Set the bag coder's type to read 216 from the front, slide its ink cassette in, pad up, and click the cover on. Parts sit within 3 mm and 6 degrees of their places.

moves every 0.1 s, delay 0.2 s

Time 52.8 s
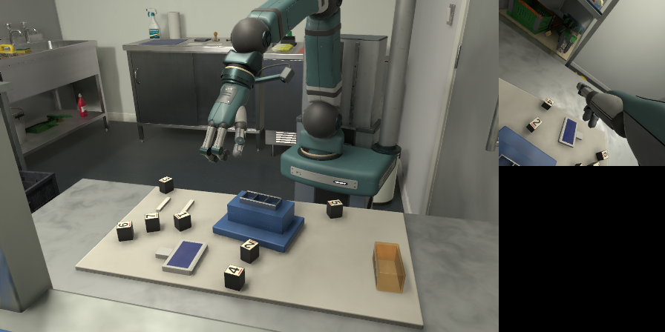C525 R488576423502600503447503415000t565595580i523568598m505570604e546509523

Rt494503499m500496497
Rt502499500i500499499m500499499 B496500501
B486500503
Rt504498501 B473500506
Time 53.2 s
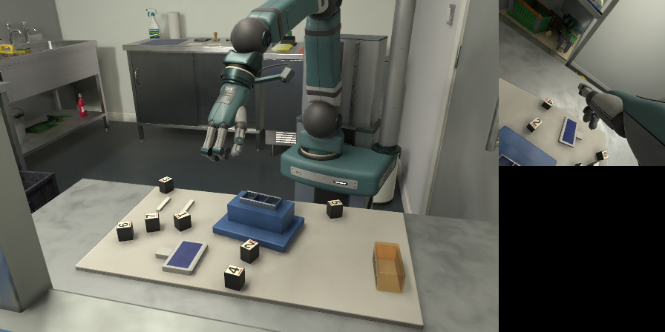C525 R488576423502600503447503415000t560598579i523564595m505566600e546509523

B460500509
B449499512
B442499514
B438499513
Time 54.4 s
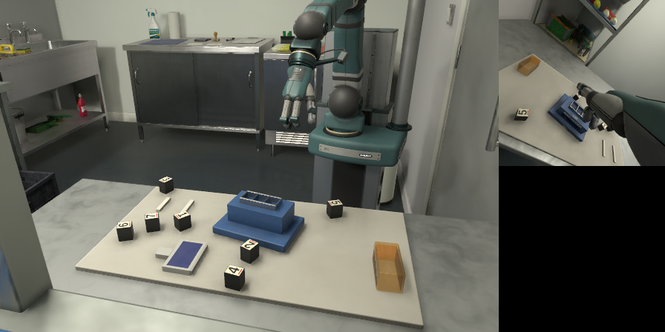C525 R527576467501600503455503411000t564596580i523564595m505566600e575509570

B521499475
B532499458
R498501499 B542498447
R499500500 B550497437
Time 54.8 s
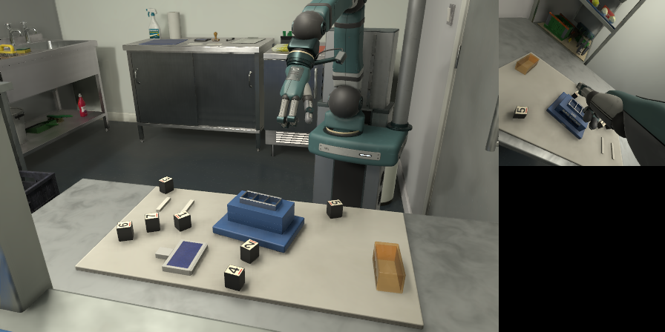C525 R519576466501600503450503413000t564596580i523564595m505566600e571509566

R498500500 B555496430
B556496428
B555496431
B550497437
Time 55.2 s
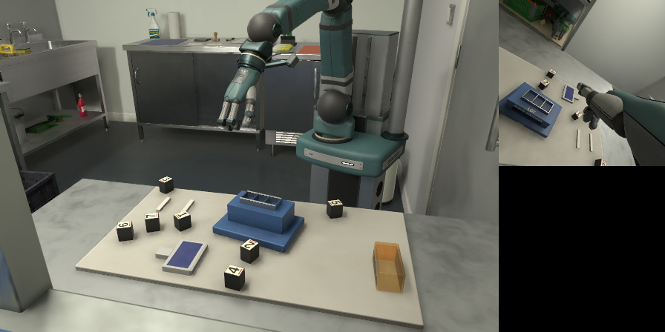C525 R488576464502600503437503423000t564596580i523564595m505566600e558509555

B543498446
R501499501 B534498458
R501499501500500500500 B523499471
R501500500 B510499488
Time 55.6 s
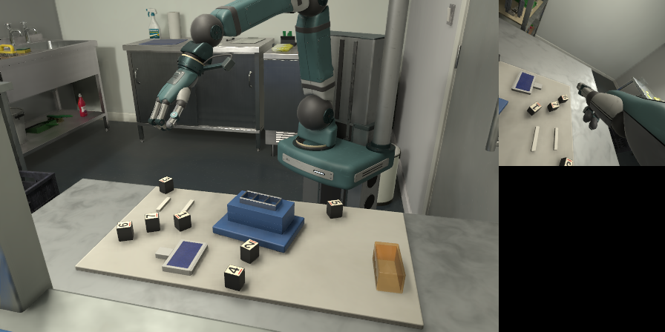C525 R453576467503600502423503436000t564596580i523564595m505566600e539509543

R503499500
hold
hold
hold
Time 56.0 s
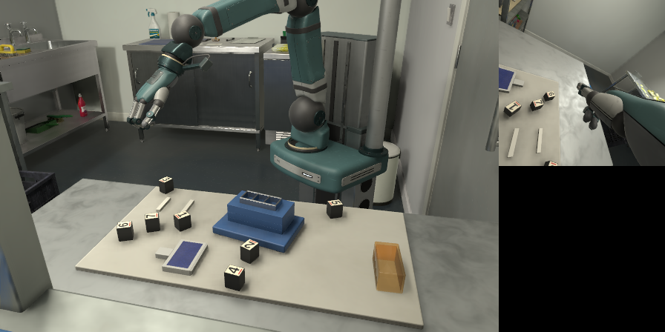C525 R445576468503600502420503440000t564596580i523564595m505566600e534509540

hold
hold
hold
hold
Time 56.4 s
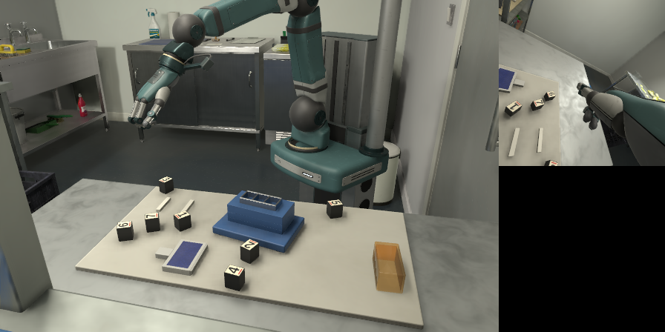C525 R445576468503600502420503440000t564596580i523564595m505566600e534509540

Rt505495502
Rt503493504
Rt501493503
Rt517481506
Rt524474506
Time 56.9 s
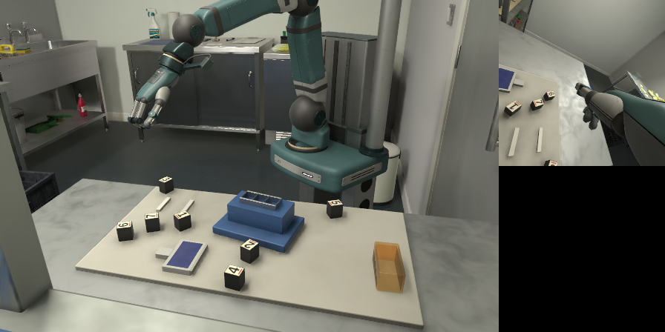C525 R445576469503600502420503440000t567591583i523564595m505566600e534509540

Rt523473505
Rt514473505
Rt507474507
Rt504475506
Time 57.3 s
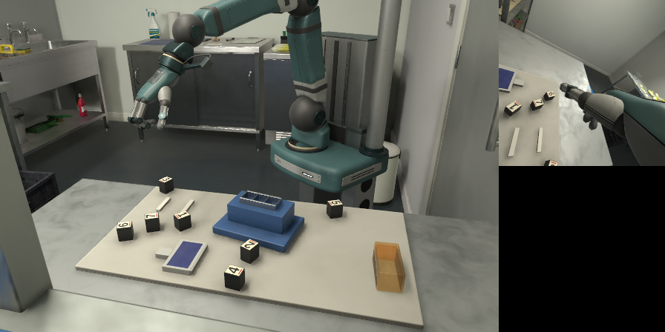C525 R445576469503600502420503440000t590565589i523564595m505566600e534509540

Rt502477505
Rt500476505
Rt500476503
Rt497477503
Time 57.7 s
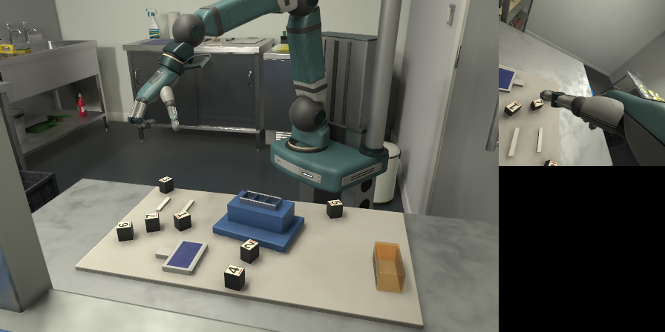C525 R445576469503600502420503440015t595535596i523564595m505566600e534509540

R503502497502497500500t493478504
R507504492504493500500t491477503
R514507484507487500500t491482504
R520510476510481500500t491488504
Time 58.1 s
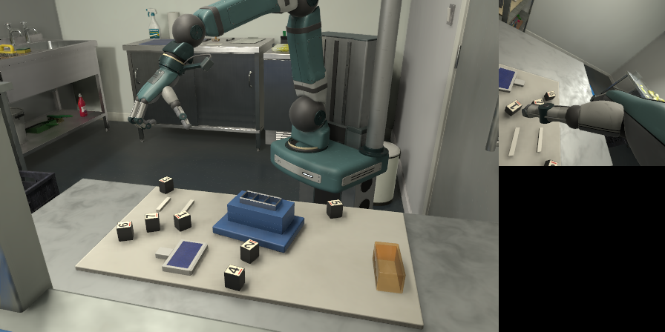C525 R445577468503600503421504439039t592511600i523564595m505566600e534509540

R527513469512475499500t487494507
R531516464514471499500t487497508
R533517462514469499500t486497508
R534517461514468500500t484497507
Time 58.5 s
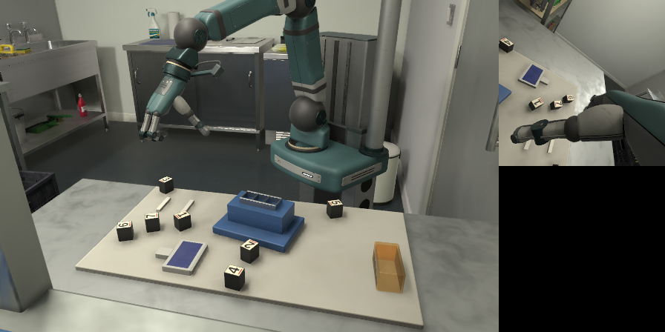C525 R454581458499598520444516418058t577492608i523564595m505566600e529510533

R535516461513468500500t485498506
R535516461513468500500t485499506
R535517460512468499500t482499505
R535518460512468499500t482500505
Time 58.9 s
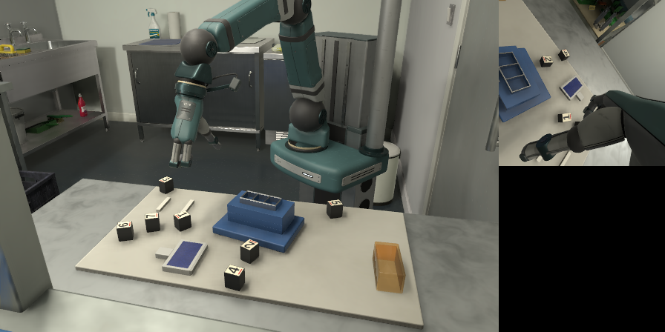C525 R466587445488593535481532407061t560489616i523564595m505566600e526513524

R535518461511468499500t483500504
R535518461511468499500t481501503
R535518461511468499500t483501502
R534518462511468498500t485501501
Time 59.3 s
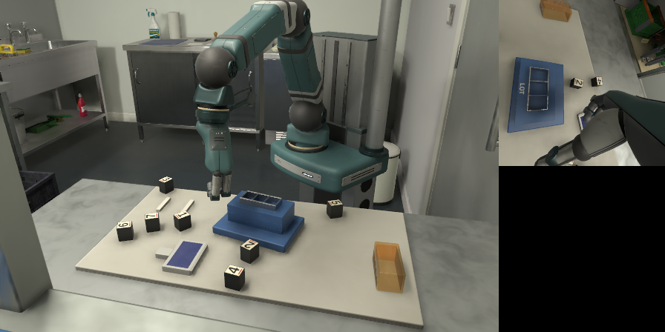C525 R480595429470586541525549416062t539488622i523564595m505566600e524520508

R531516466509472498500t488501500
R525515472507478498500
R515514483504486499500
R506513492502493500500
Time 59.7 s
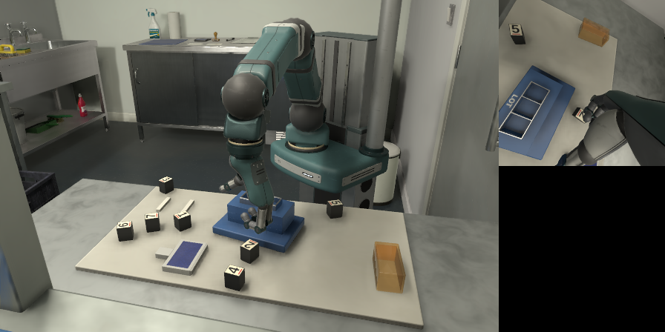C525 R493602412454581536559559445060t519490624i523564595m505566600e525532491

R502507498500498500500
hold
R500500500
hold
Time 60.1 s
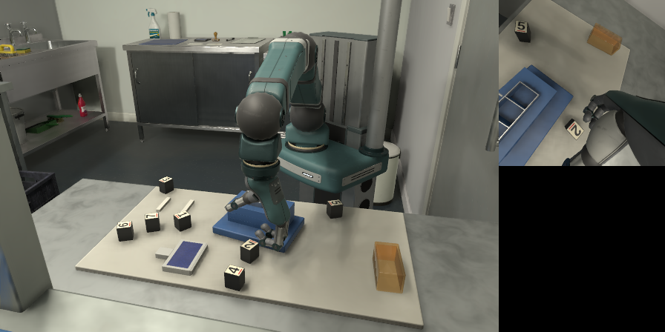C525 R498607407450580533567560456060t515490624i523564595m505566600e526537485

R499501500t501500500
R498506500
R497512500
R497519500
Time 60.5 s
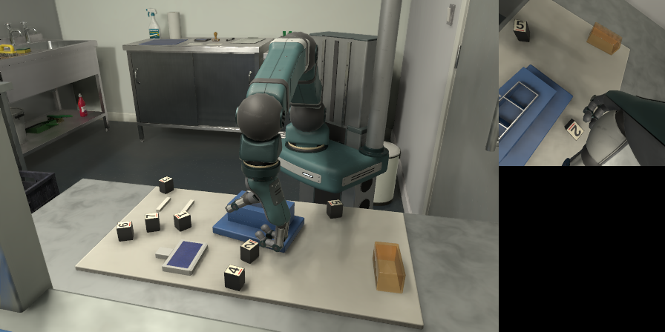C525 R497607407450580533567560456060t516490624i523564595m505566600e526537485

R498524501
R498521501
R498513502500501500500
R498505502
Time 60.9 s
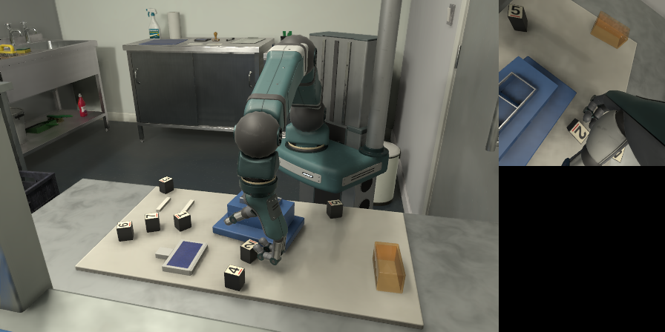C525 R496617408450580533567560456060t516490624i523564595m505566600e525539484

hold
R500500500
R500500500
Rt499501500
Rt497507501
Rt496513502
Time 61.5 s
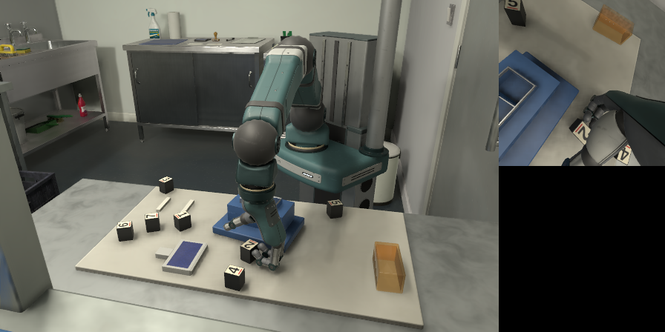C525 R496618408450580534566560455060t516490624i523564595m505566600e525539484

hold
Rt498510502
Rt500509502
Rt500510501
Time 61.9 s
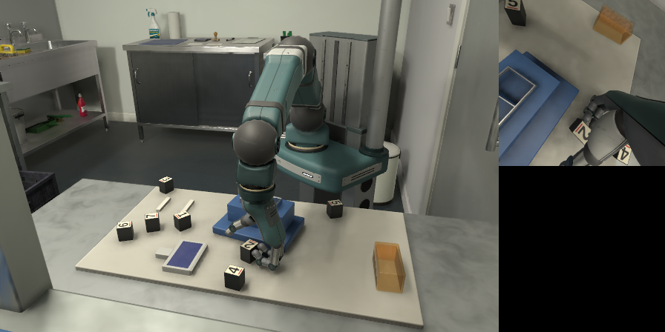C525 R496618408450580534566560455047t512503626i523564595m505566600e525539484

Rt499511501
Rt500512500
Rt501512500
Rt502512499
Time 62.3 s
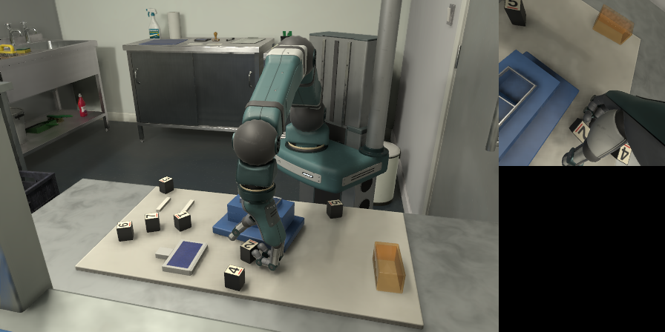C525 R496618408450580534566560455037t511513627i523564595m505566600e525539484

Rt502512499
Rt502512498
Rt502512498
Rt502512497
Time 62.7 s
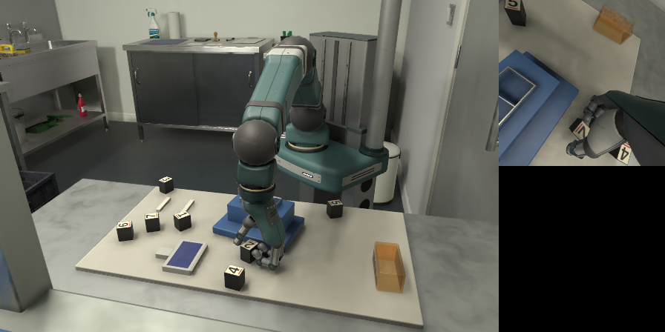C525 R496618408450580534566560455022t513528626i523564595m505566600e525539484

Rt502512497
Rt502512496
hold
R500500500t501511496
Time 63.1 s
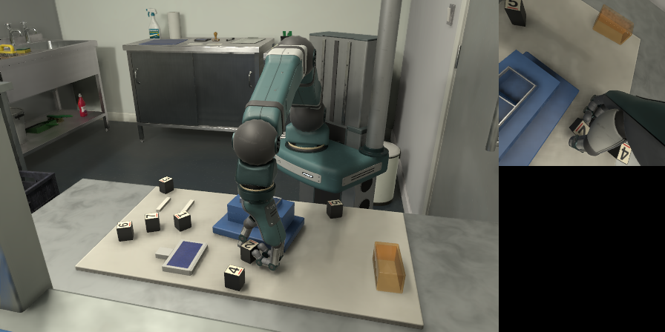C525 R496618408450580534566560455015t515536625i523565595m505567600e525539484

R500496500
R500490500
R501479501t502510497
R502469504500499500500
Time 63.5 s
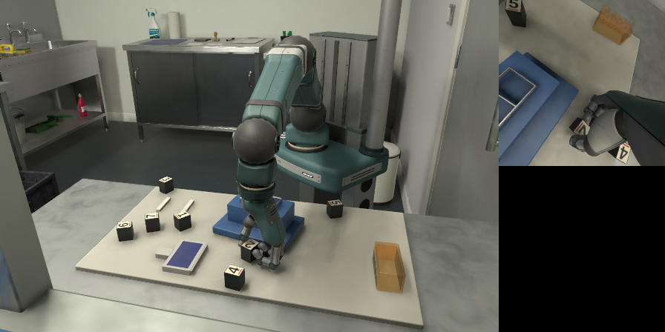C525 R496617408450580534566560455014t515537624i523566595m505567600e525539484

R507464515500497500500
R513463527500494500500
R518469538500492500500
R521477543501491500500
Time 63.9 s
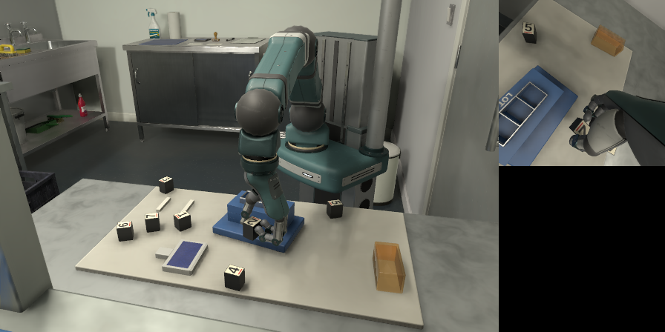C525 R498604412449580532568560457014t515537624i523566595m505567600e526534488

R520485540501492500500
R516490533501493500500
R510498521501496500500
R505505510501498500500
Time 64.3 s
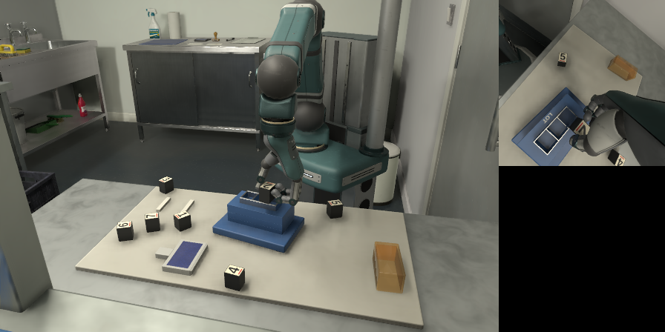C525 R506595429445580525572560466014t515537624i523566595m505567600e532520505

R501506503
R500503501
hold
hold
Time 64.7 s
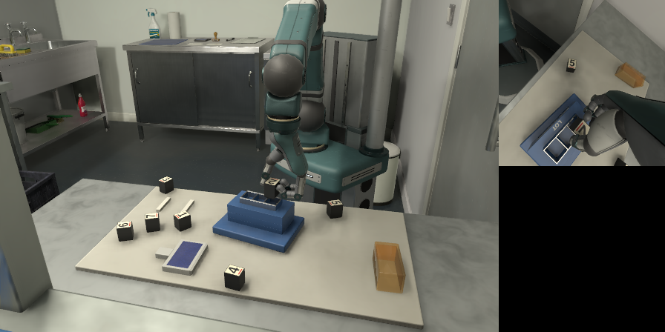C525 R508596433445580524573560469014t515537624i523566595m505567600e534517510

R500503500499500500500
R501506500498500500500
R501507500
R500508500499500500500
R500508500
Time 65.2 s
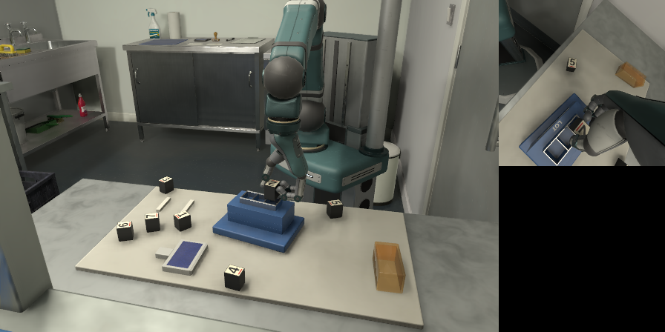C525 R508598433444580523573560468014t515537624i523566595m505567600e534517510

R500508500
R500507500
R500505500
hold
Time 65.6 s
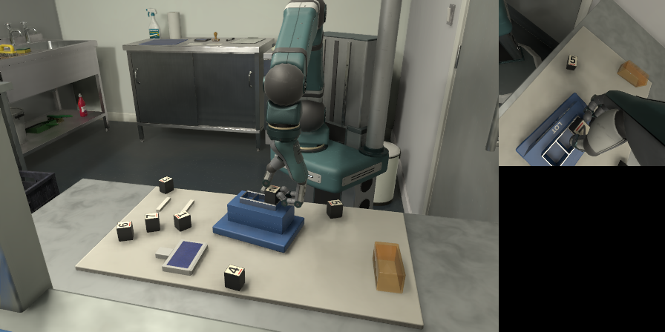C525 R508601433444580522573560467014t515537624i523566595m505567600e534517510

R500501500
hold
hold
Rt501496500i500499500m500499500
